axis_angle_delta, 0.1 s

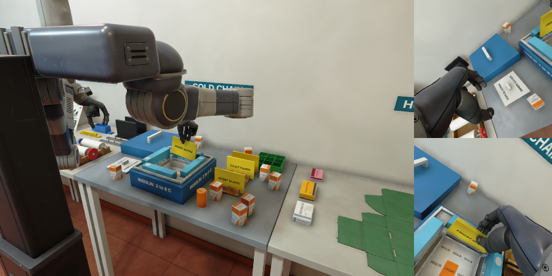R 556 42 172, 2 12 -99, 100 -1 2, 3, tips 15 38 124, 23 56 125, 6 56 125, -10 43 56, -22 42 51. L 383 389 252, 0 0 -100, -100 0 0, 48, tips 15 -15 124, 23 -78 125, 6 -78 125, -10 -40 66, -21 -39 60. Base. Camera -312 -538 589, 82 44 -36, 47 -88 0

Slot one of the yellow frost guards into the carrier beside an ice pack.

right position: -0.1 -0.4 -0.7; rotation: 0.98 -0.19 -0.08 0.4; gripper: 0.0; thumb: 0.1 1.7 -0.7; index: -0.2 -0.8 -0.4; middle: 0.0 -0.8 -0.4; ring: 0.0 -0.1 0.0; little: 0.0 0.0 0.0
left position: 0.0 0.1 0.0; gripper: 4.8; thumb: 0.0 0.1 0.0; index: 0.0 0.0 0.0; middle: 0.1 0.0 0.0; ring: 0.0 0.0 0.1; little: 0.1 0.0 0.0
base: 0.0 0.0 0.0
